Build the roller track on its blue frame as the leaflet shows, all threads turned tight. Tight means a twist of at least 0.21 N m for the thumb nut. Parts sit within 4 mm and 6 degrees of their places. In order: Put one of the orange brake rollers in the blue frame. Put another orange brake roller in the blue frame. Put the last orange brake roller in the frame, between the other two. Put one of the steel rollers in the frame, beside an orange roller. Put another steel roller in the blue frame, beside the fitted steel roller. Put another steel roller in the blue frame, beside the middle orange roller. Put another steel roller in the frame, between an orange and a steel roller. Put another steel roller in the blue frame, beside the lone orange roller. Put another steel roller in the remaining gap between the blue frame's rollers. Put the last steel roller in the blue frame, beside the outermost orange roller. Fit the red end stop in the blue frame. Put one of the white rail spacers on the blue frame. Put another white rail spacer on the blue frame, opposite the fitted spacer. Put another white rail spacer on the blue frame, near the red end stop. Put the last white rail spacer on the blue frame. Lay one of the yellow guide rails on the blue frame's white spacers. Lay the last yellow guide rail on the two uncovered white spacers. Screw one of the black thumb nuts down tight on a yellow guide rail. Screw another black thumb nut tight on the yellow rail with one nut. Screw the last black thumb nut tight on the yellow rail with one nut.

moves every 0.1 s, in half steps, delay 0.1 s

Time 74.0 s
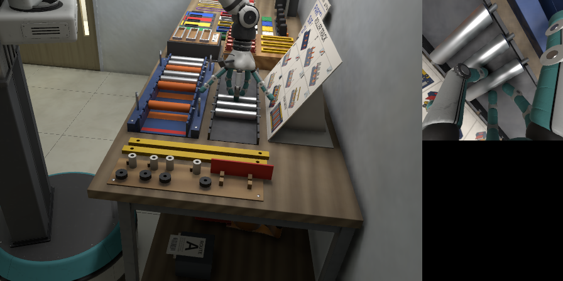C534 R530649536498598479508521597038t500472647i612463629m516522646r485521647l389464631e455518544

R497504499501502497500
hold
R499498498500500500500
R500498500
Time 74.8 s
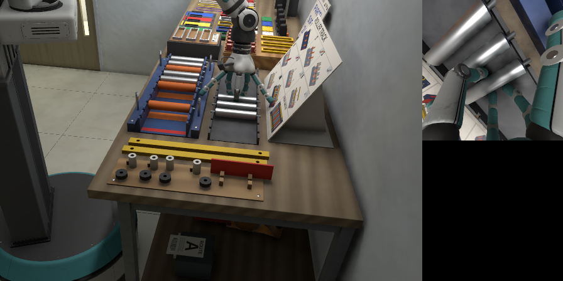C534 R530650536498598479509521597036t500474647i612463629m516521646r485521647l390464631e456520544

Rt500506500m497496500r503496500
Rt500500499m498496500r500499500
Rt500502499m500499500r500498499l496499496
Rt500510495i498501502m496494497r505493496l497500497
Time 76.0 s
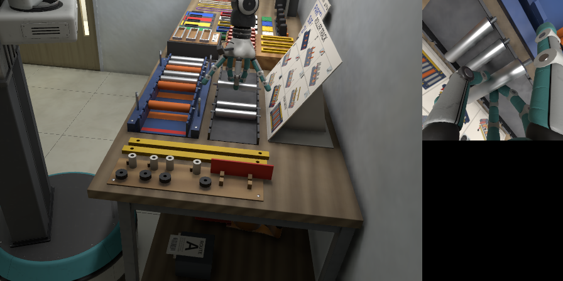C534 R528636536498598480509520597023t500479646i600468639m509517645r491517646l399467640e451511543

R410450474508500500500i493502504r504483491
R396474470508500500500i493502504m498485493r503483491
R391492467506500500500t500521488i494502503
R391498467507500502500
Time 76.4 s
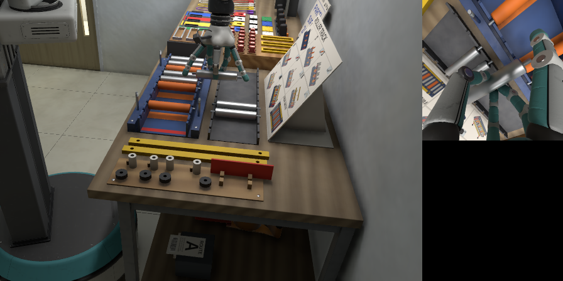C534 R506627529500599485509515599023t500479646i592470644m509517645r491517645l405469643e435492538

R392502469509500501500i497501501m499486493r502483492
R394506468508500500500
R406522473506500500500
R424538478506500500500t500521488m500485494r501483492
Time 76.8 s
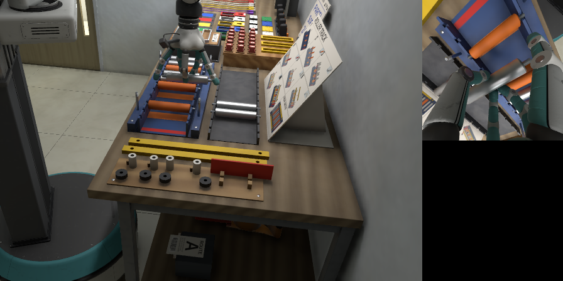C534 R486628524500600491509509599023t500479647i589471645m509516644r491516645l405469643e426485535

R452548486
R474548491
R491530497
R496508499m501485494r500483492
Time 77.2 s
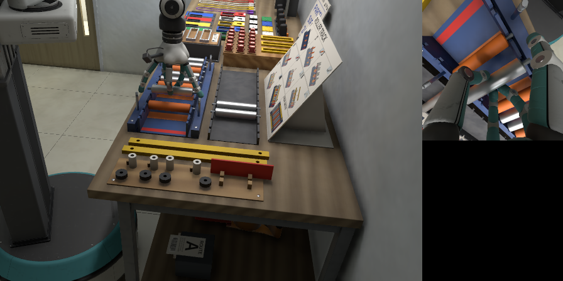C534 R477639521500600493509507599023t500479647i589471645m509516645r491516645l405469643e429487532

hold
Rm502486494r499483493
R500500500t500521488
R500514500m503486495
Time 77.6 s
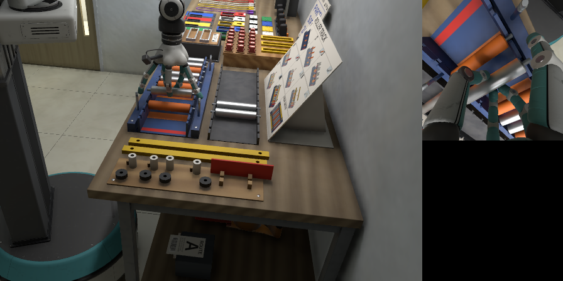C534 R477639521500600493509507599023t500479647i589471645m510516645r490516645l405469643e429487532

R498526501r499483493
R498528501
R498524501
R497512499m504486495r498483493
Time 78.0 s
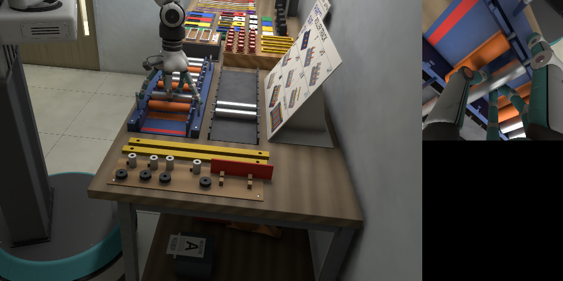C534 R477644522499600493509507599023t500478647i589471645m510516645r490516645l405469643e432490532

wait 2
Rm505486495r497483493
Rt500516492m500492497r501489496l496499497
Rt500506498m501496499r499496499l499499499
Rt500499500m500501500r500501500l499500500
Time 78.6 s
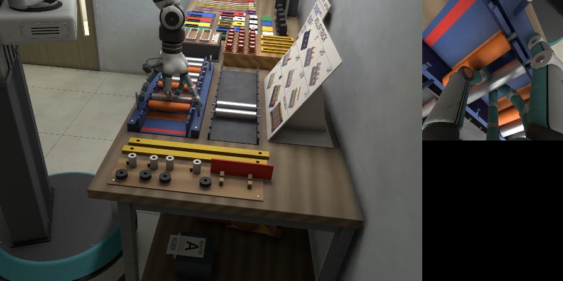C534 R477645521500600493509507599024t500478647i589471645m510516645r490516646l406470644e434491531

hold
Rt500500499m501501500r499501500
Rt500500499
Rt500498499i504499498m503502500r497503500l496499498
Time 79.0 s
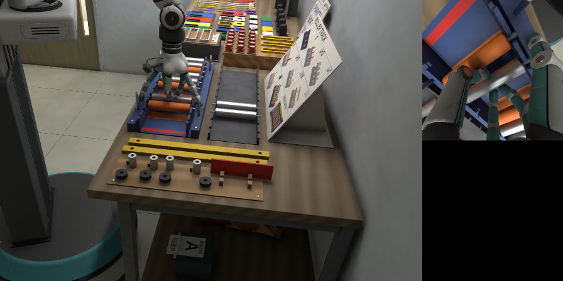C534 R477645522500600493509507599027t500476647i589471645m510518645r490518646l405470644e434491531

Rt500496499m504503500r496504500l497499498
Ri504499498m503503500r497503500
Rt500499500i510497495m502502501r498502500l493497495
Ri512496493l494498496
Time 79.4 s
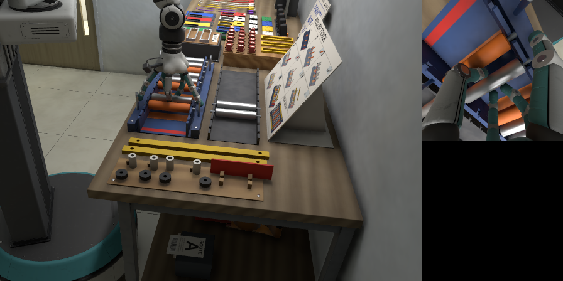C534 R477645522500600493509507599035t500473646i592470643m513520645r487521646l404469643e434491531

R497482499l494498496
R500462500r499500500l494498495
R506444500i506498495m501500500l492497494
R519436500i507498494l492497494
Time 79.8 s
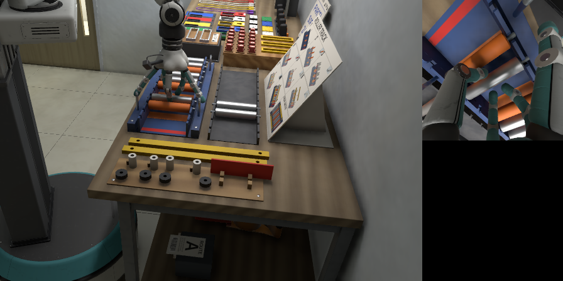C534 R478640522500600493509507599036t500473646i604467637m514521646r486521646l397467638e429487532

R547442502496500501500i507498494m501501500r499500500
R575456504494500502500i505498496l494498494
R594476506492500502500i503499497
R600490506492502500500
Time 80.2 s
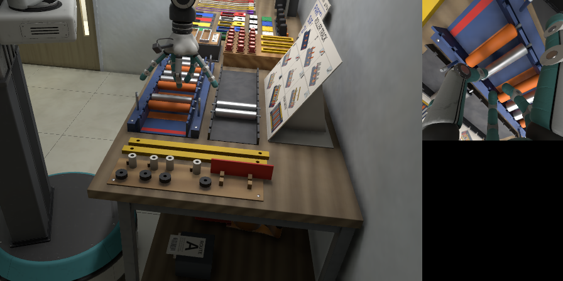C534 R490629522499599490509510599037t500473646i612464630m515522646r485521646l390464631e429487534

R602498506492500500500
R602500506492500500500i501499499l499500499
R600504504494500500500
R595514504493500498500
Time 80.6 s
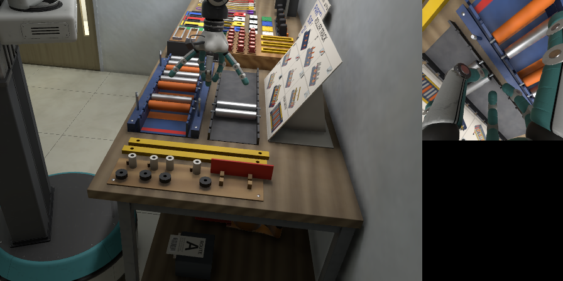C534 R509629523498599484509516598037t500473646i612464629m516522646r485521646l388464629e438495536

R579530505493500498500
R560544504496500499500
R534550502497500499500
R516546499
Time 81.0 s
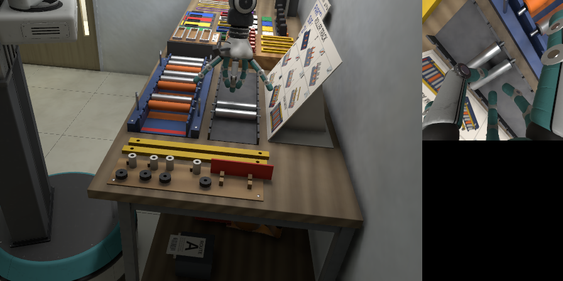C534 R527635524497598480509520598037t500473646i613463629m516522646r485521646l388464629e450508537

R504526499
hold
hold
R498498501
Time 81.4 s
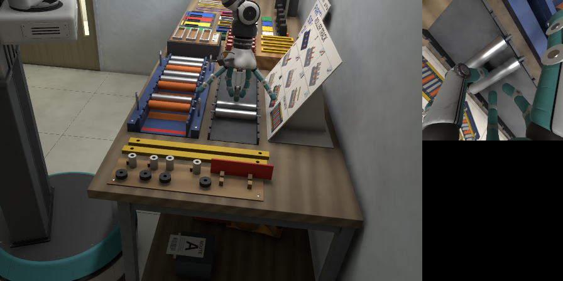C534 R529641524498598480509520597038t500473646i613463629m516522646r485521646l388464629e453513538

R498502501
R498518501
R499536498
R499540498
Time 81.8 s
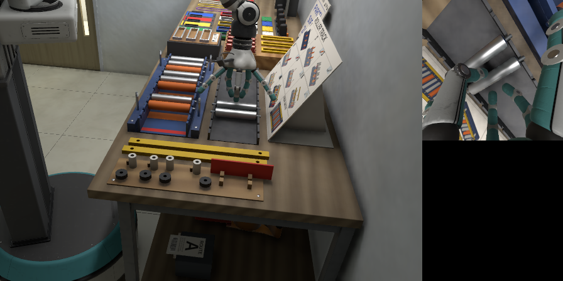C534 R529644524498598480509520597038t500473646i613463629m516522646r485521646l388464629e454516538

R499532498
R498516501
hold
hold
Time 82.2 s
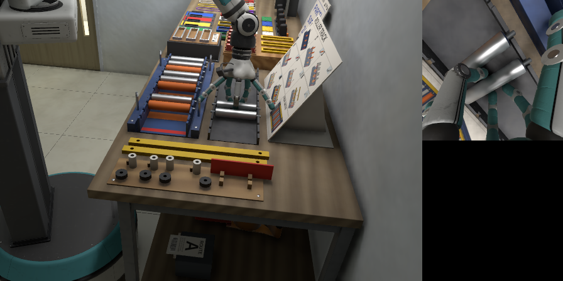C534 R529650524498598480509520597038t500473646i613463629m516522646r485521646l388464629e456519538

hold
Rt500503500m499498500r501498500
Rt500505500m498497500r502497500
hold
Rt500505500m498497500r502497500
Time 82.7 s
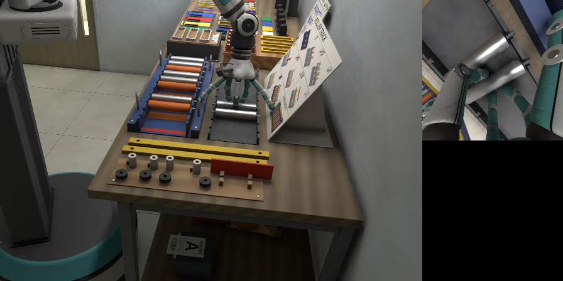C534 R529650524498598480509520597033t500476647i613463629m514520646r486520646l388464629e456519538

Rt500499500m498497501r502497501
Rm498497500r502497500
Rt500503499m500499500r500500499
Rt500513495i498501503m496495496r504495496l501500501
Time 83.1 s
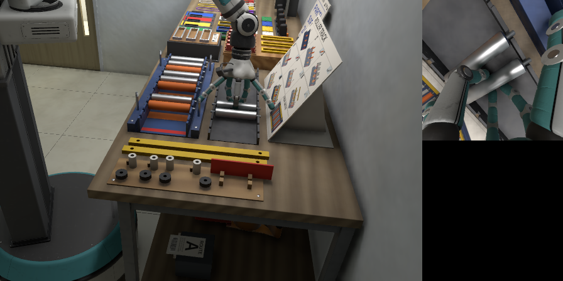C534 R529650524498598480509520597030t500476647i613463629m513518647r487518647l388464629e456519538

Rt500521490i496502504m493489493r507489493l503501503
Rt500524486i494502505m490484489r510484490l506502505
R498488501i494502505l506502505
R498468501i494502505m493485491l506502505
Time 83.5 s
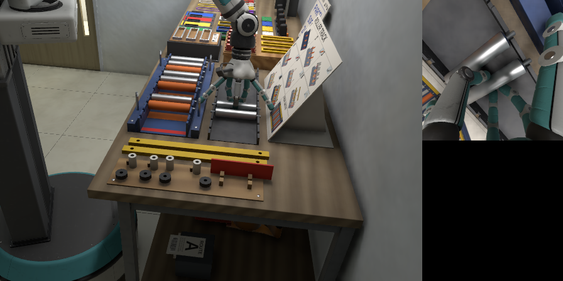C534 R529650524498598480509520597024t500479646i608465633m509517645r490517645l391465632e456518538

R498446501i494502505m495485492r505485492l506502505
R494430500i494502504l506502504
R478422503502500499500i494502504m496485493l506502504
R454420506506500500500i494502504r504484492l507502504
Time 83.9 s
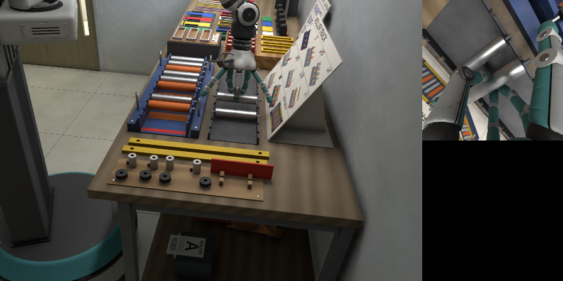C534 R528638525498598480509520598023t500479646i601467639m509517645r491517645l398467638e450509538

R427434508511500501500i493502504m497484492l507502504
R407458512515500500500i493502504r503484492l506502504
R395482514516500499500t500521487l505502503
R392492515516500499500i495502502m498485492r502484492l505502503
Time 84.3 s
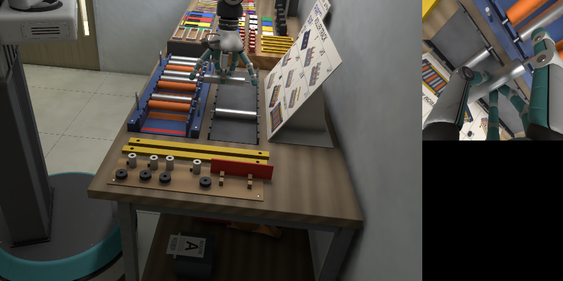C534 R512627527499599488509512599023t500479646i594469643m509516645r490517645l406469642e437493536

R392500515516500499500
R392504515518500498500
R401516512517500501500t500522487m499484493l502500501
R418530511513500500500
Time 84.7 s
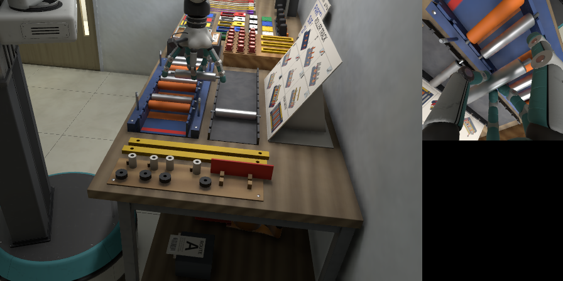C534 R492627530501600499509501600023t500479646i589471645m509516644r490516645l409471644e427486535

R442544508509500501500t500523486r502483492
R466548504506500500500
R484538501
R494518500t500522487m500484493r500483493
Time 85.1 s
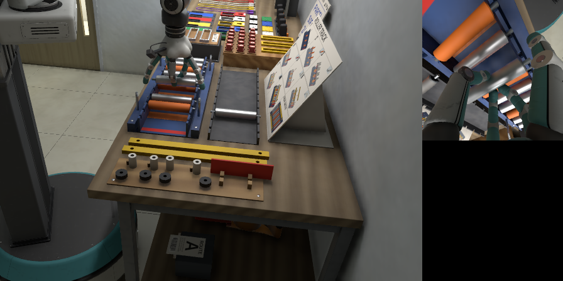C534 R479637533501600507509493599023t500479646i589471645m510516645r490516645l411471645e428487533

hold
hold
R497512499
R497526499499498498500m502484494r499483493
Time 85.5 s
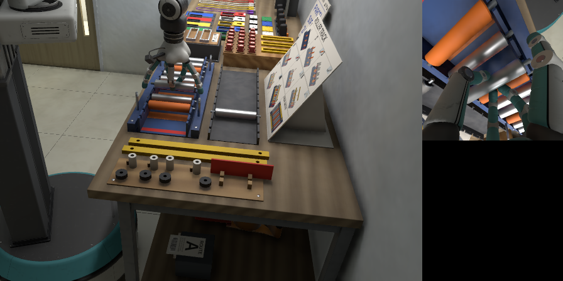C534 R478639533501600507509493599023t500479647i589471645m510516645r490516645l411471645e429487533

R497530499
R498524501
R498512501
Rt500521487m503485494r498484493
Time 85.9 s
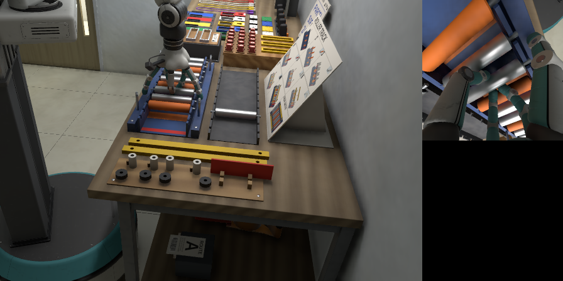C534 R478645533501600507508493599023t500479647i589471645m510516645r490516645l411471645e434491533

hold
Rm504485494
R499498498t500517491m499491496r502491496
Rt500506497m501496499r499496499
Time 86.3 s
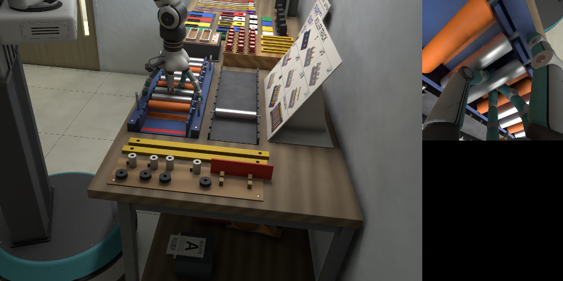C534 R478645533501600507508493599023t500478647i589471645m510515645r490515645l411471645e434491533

Rt500499500m500501500r499500500
Rm501500500r499500500
Rm501501500r499501500
Rt500500499r499501500
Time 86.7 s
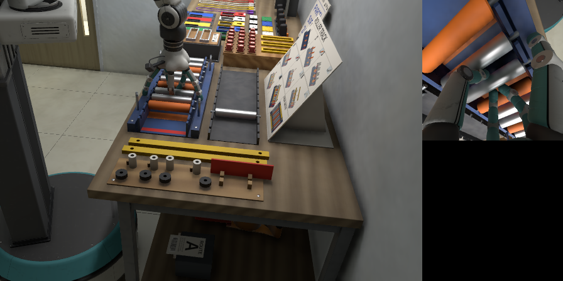C534 R478645533501600507508493599027t500476647i589471645m510517645r489517645l411471645e434491533

Rt500497499i502499499m503502500r497502500l498500499
Rt500496500m504503500r497503500
Rt500495500
Rm501501500r499501500
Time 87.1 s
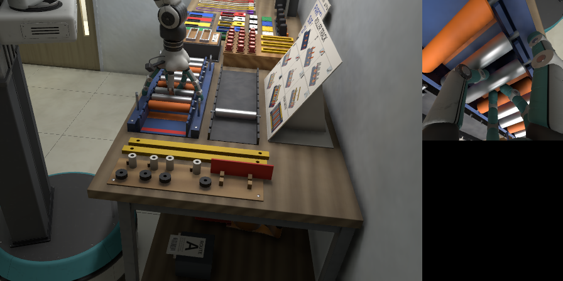C534 R478645533501600506508493599031t500476646i591471644m513519645r487519645l409471644e434491533

R497496499t500495501
R497482499t500495502
R499462498t500495502
R507444496t500499501i504499498l496498498
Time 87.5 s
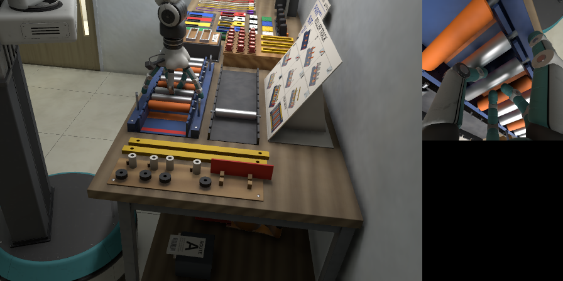C534 R478642533501600506508494599035t500471647i591470644m513520645r487520645l409471644e432490533

R520436490498500501500t500502500i513496493m501501501r499501501l489496493
R548444479492500502500i516495490m502501501r498502501l485495490
R575458470488500502500i515495490m502501501l485495490
R589478464486500502500i510497492l488496491
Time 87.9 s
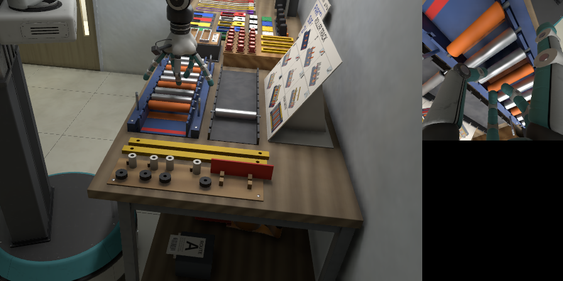C534 R486630530501600503508497600036t500472647i604466637m515521646r486521646l398467637e426485533

R595490462484500503500i506498495m501501501
R597496461484500501500i503499497l497499497
R597498461484500501500i502499498l497499497
R594504460484500501500
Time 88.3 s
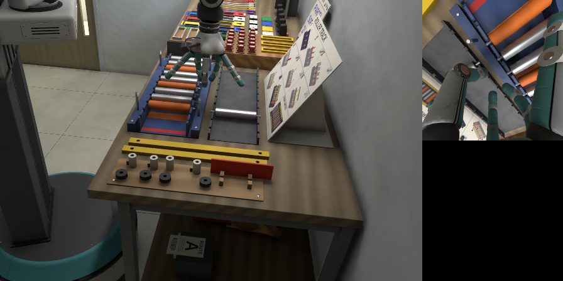C534 R506629521499600492508508599038t500472647i611464630m516522647r485522646l390464632e435492533

R591514461484500501500
R576530468487500500500l497499497
R557544476489500499500
R535550485
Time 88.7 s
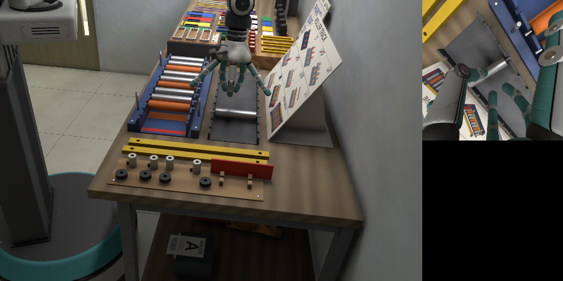C534 R524633513497598482508519598038t500472647i612463629m516522647r485522646l389464631e447505532

R515546493
R504528499
R500508500499500498500
hold
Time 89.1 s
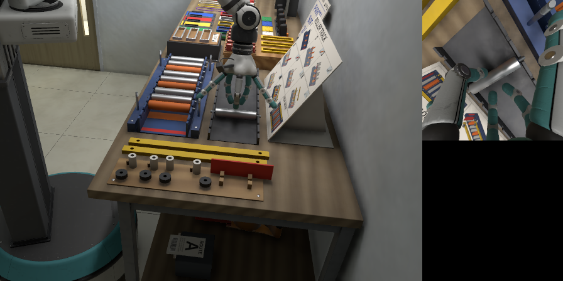C534 R528641512498598480508521598038t500472647i612463629m516522647r485522646l389464631e453513532

hold
R497518499
R497538499
R497542499
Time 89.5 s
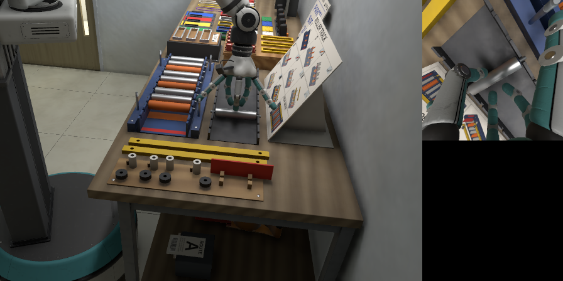C534 R528644512498598480508521597038t500472647i612463629m516522647r485522646l389464631e453514532

R498532501499502498500
R498516501
hold
hold
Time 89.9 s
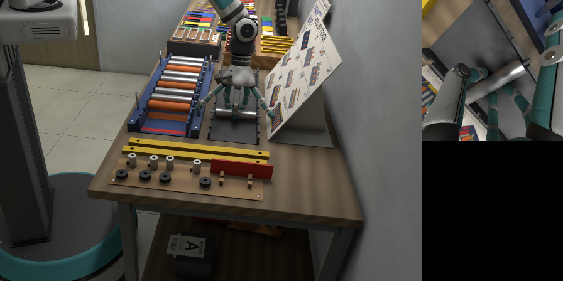C534 R528650512498598479509521597038t500472647i612463629m516522647r485522646l389464631e455518531

Rt500502500m499498500r500499501l499500498
Rt500506500m497496500r502497501
Rm497495500r502496500
Rt500506500m496495500r503495500l497499497
Rt500502499m499499499r501498499
